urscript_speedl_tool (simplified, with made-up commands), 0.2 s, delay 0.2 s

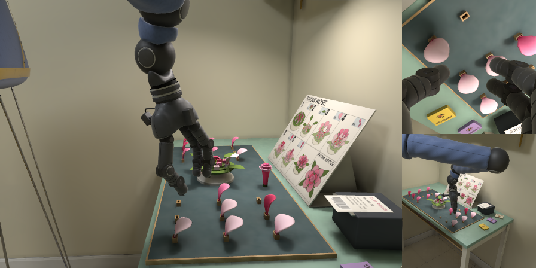R -25 230 562, 23 97 8, 56 -20 80, 50, tips 0 -37 177, 15 36 178, -15 35 178. Base. Camera 1174, 0 23 97, 100 2 0

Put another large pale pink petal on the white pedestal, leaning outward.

speedl(in_tool([0.013, -0.045, 0.106, -0.01, 0.04, -0.04]), a=5)
rq_move(172)
set_thumb([0.000, 0.000, 0.000])
set_index([0.000, 0.000, 0.000])
set_middle([0.000, 0.000, 0.000])
set_base([0.000, 0.000, 0.00])
